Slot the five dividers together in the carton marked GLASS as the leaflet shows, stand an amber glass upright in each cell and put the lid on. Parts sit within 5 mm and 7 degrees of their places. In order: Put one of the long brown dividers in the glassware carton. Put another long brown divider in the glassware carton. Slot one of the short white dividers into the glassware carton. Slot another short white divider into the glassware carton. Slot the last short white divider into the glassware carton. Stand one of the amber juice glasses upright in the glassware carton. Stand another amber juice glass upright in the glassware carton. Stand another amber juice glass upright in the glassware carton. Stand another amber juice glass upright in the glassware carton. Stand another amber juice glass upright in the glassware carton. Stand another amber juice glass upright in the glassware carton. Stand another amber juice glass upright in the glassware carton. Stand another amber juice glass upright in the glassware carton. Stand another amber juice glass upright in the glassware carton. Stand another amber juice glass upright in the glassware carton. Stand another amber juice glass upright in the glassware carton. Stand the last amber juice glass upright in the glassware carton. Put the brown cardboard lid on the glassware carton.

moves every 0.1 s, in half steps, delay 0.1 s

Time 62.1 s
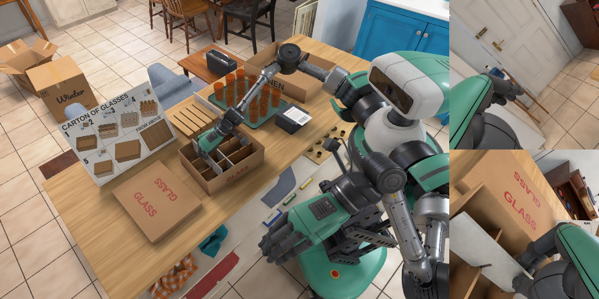C549 R469730443476595521420493440000t515540624i523553626m506554625r490543556l478542551e554664509 L526645314475596490589527538096t515512623i521394624m504394625r487393622l472396602e602672299

hold
hold
Rt504519492i498488495m499492497
R500500500
R500504500
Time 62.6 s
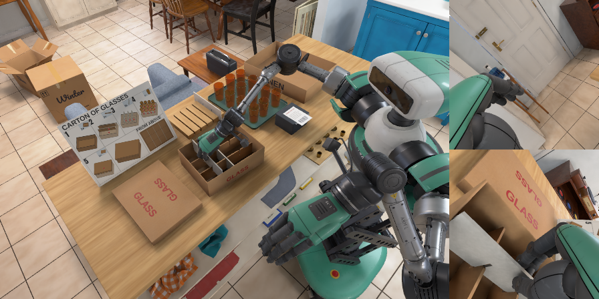C549 R469731444476595521420493440000t515540624i524553626m506554625r490543556l478542551e554664509 L526645314475596490589527538096t515512623i521394624m504394625r487393622l472396602e602672299

R500510500498500500500
R500518500
R500524500
R500532500
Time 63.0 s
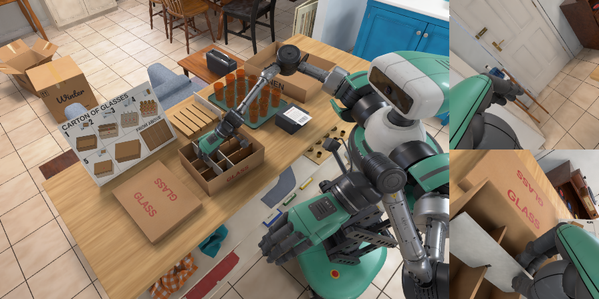C549 R469733444476595520420493440000t515540624i525553626m506554626r490543556l478542551e554665509 L526645314475596490589527538096t515512623i521394624m504394625r487393622l472396602e602672299

R502538500e495506494
R502538500
R500530500
R500518500
